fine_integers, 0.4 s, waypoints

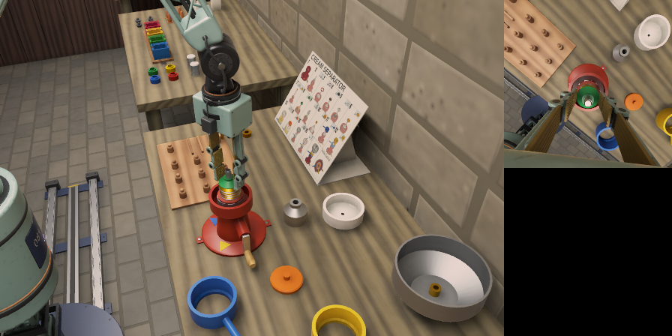R 661 -56 205, 0 0 -100, 57 -82 0, 56. Camera 487 -977 974, 20 76 -62, 96 -28 -4
66123,-5650,20479,-29972,-9393,67,5563

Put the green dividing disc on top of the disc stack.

66123,-5648,19650,-29982,-9395,28,7190
